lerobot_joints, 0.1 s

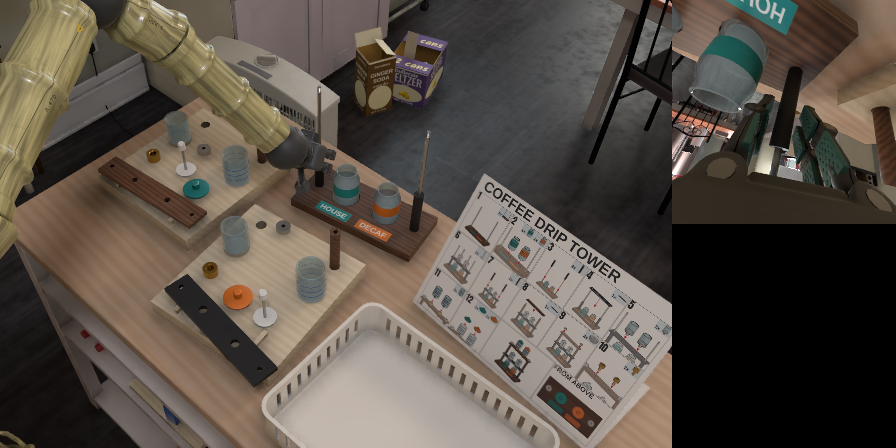R joints 111 -8 -28 94 141 -35 54, 907 -398 967, 70 -3 -72, 3 100 -1, 36. Torso joints 816. Base. Camera -210 -840 2089, 63 22 -75, 35 -94 2
{"j1.pos": 110.9, "j2.pos": -8.2, "j3.pos": -28.4, "j4.pos": 94.3, "j5.pos": 140.9, "j6.pos": -35.3, "j7.pos": 53.6, "grip.pos": 32, "t1.pos": 816.0, "forward.pos": 0.0, "left.pos": 0.0, "turn_left.pos": 0.0}

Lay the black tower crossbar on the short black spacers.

{"j1.pos": 112.8, "j2.pos": -8.8, "j3.pos": -28.6, "j4.pos": 97.4, "j5.pos": 141.1, "j6.pos": -36.5, "j7.pos": 52.9, "grip.pos": 32, "t1.pos": 816.1, "forward.pos": 0.0, "left.pos": 0.0, "turn_left.pos": 0.0}
